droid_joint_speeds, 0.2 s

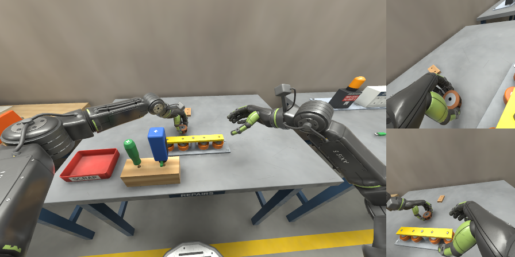R joints 39 59 -19 124 -110 66 -107, 474 -180 157, 12 74 -67, 99 -16 0, 73, tips 15 3 124, 21 90 125, 4 91 125, -12 91 122, -28 92 108. L joints 92 24 -97 75 85 -45 35, 610 11 35, -9 -23 -97, -91 42 -1, 41, tips 16 -19 124, 22 -74 125, 4 -76 126, -12 -69 122, -28 -71 109. Torso joints 303. Base. Head -4 41. Camera 107 -7 461, 76 -5 -65, -7 -100 0

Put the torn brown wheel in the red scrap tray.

[-0.07, 0.01, 0.00, 0.01, -0.04, -0.05, -0.01, 0.24, 0.000, 0.000, 0.000, 0.000, 0.000, 0.000, 0.000, 0.000, 0.000, 0.000, 0.000, 0.000, 0.000, 0.000, 0.000, 0.17, 0.12, 0.00, 0.14, 0.01, -0.13, 0.17, 0.72, 0.000, 0.000, 0.000, 0.000, 0.000, 0.000, 0.000, 0.000, 0.000, 0.000, 0.000, 0.000, 0.000, 0.000, 0.000, 0.021, 0.000, 0.000, 0.00, 0.00, 0.00]
